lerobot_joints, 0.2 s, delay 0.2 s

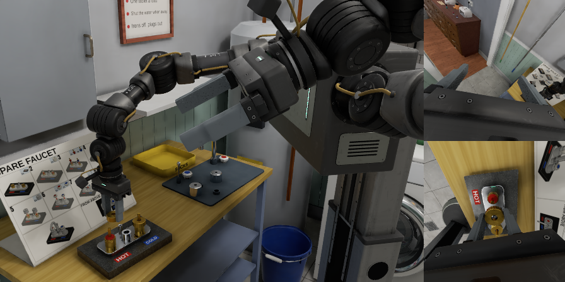R joints 84 9 -112 66 -66 4 -77, 594 -134 137, 0 0 -100, 71 -71 0, 39. L joints 19 108 21 141 -62 -7 -31, 449 419 607, 87 -7 -48, -6 -100 4, 110. Torso joints 840. Base. Camera 509 860 758, -18 -91 -37, -98 19 2
{"right_j1.pos": 84.0, "right_j2.pos": 9.3, "right_j3.pos": -112.2, "right_j4.pos": 65.5, "right_j5.pos": -66.2, "right_j6.pos": 3.9, "right_j7.pos": -76.8, "right_grip.pos": 35, "left_j1.pos": 18.9, "left_j2.pos": 107.9, "left_j3.pos": 20.7, "left_j4.pos": 141.4, "left_j5.pos": -61.6, "left_j6.pos": -6.7, "left_j7.pos": -31.4, "left_grip.pos": 100, "t1.pos": 839.5, "forward.pos": 0.0, "left.pos": 0.0, "turn_left.pos": 0.0}

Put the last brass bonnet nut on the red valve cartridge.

{"right_j1.pos": 83.8, "right_j2.pos": 8.2, "right_j3.pos": -112.5, "right_j4.pos": 63.3, "right_j5.pos": -66.1, "right_j6.pos": 4.7, "right_j7.pos": -77.6, "right_grip.pos": 0, "left_j1.pos": 18.9, "left_j2.pos": 107.8, "left_j3.pos": 20.7, "left_j4.pos": 141.3, "left_j5.pos": -61.6, "left_j6.pos": -6.6, "left_j7.pos": -31.5, "left_grip.pos": 100, "t1.pos": 839.5, "forward.pos": 0.2, "left.pos": 0.0, "turn_left.pos": 0.0}
